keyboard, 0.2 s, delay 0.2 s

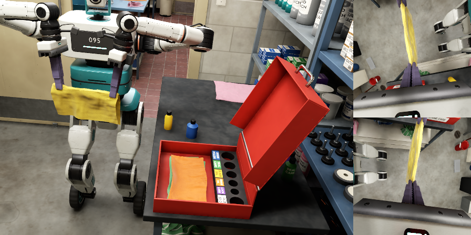R -382 532 1061, 12 98 -16, -13 -15 -98, 2. L -182 532 1033, -16 98 -13, 15 15 98, 2. Base. Camera 780, 4 51 86, 100 -9 0

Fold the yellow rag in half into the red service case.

R> x2 L> x2 B 53 0 0.0
